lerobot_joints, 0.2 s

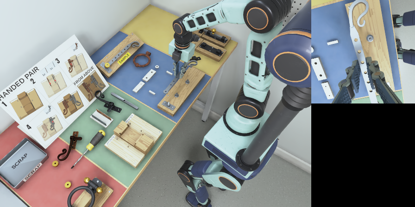R joints -14 7 -19 127 3 47 75, 380 -24 115, 0 0 -100, -99 -15 0, 15. Torso joints 363. Base. Camera -68 633 1045, 37 -41 -83, -74 -67 -1
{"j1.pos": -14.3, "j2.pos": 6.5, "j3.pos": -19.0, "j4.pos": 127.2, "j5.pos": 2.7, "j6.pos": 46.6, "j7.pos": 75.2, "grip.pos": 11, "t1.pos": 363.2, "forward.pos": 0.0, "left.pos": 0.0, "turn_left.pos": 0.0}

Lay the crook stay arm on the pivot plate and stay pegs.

{"j1.pos": -14.6, "j2.pos": 7.9, "j3.pos": -18.4, "j4.pos": 130.0, "j5.pos": 3.9, "j6.pos": 42.9, "j7.pos": 76.9, "grip.pos": 0, "t1.pos": 363.3, "forward.pos": 0.0, "left.pos": 0.1, "turn_left.pos": 0.0}
